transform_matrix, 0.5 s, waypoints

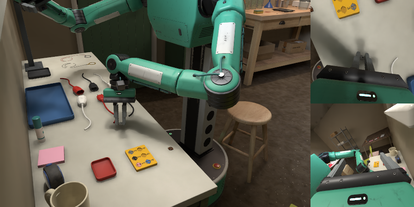R 625 -68 428, -17 98 -7, 94 14 -31, 110. L 524 176 34, 20 25 -95, 78 -62 0, 15. Camera 898 854 527, -55 -69 -48, -79 62 1
right matrix: 0.298 0.940 -0.167 0.625 0.117 0.138 0.983 -0.068 0.947 -0.313 -0.069 0.428; gripper: 0.110
left matrix: 0.589 0.784 0.196 0.524 0.743 -0.620 0.250 0.176 0.317 -0.002 -0.948 0.034; gripper: 0.015

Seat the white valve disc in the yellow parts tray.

right matrix: 0.297 0.940 -0.167 0.625 0.118 0.137 0.983 -0.067 0.948 -0.312 -0.070 0.429
left matrix: 0.496 0.852 0.168 0.542 0.806 -0.523 0.276 0.300 0.323 -0.001 -0.946 0.052; gripper: 0.014
